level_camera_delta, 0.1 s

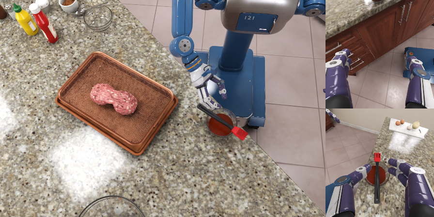R 154 917 454, 56 57 -60, -61 -20 -77, 38, tips 0 -28 145, 12 27 147, -12 27 147. L 624 1042 486, -76 63 -18, -7 19 98, 126, tips 0 75 145, 12 -74 147, -12 -74 147. Camera 1098, -5 91 42, 100 5 0

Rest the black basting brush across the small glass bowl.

done
